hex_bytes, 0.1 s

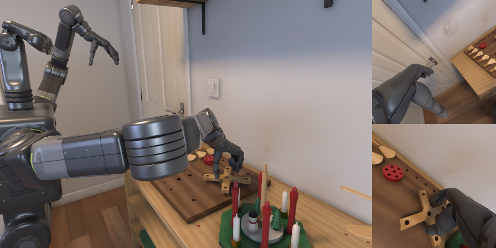R 126 368 681, 0 100 0, 85 0 52, 67, tips 15 6 125, 24 88 126, 6 87 125, -10 40 66, -21 38 59. L -377 -15 1044, 0 100 0, -86 0 -52, 96, tips 15 12 123, 21 -106 124, 4 -106 125, -13 -107 122, -28 -104 102. Base. Camera 437, -1 27 96, 100 4 0

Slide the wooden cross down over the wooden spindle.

8018008268008008005AD7FE8358008007D78008017BE800800800800800800800800800800800800800000800800800800800800800800800800800800800800800800800800
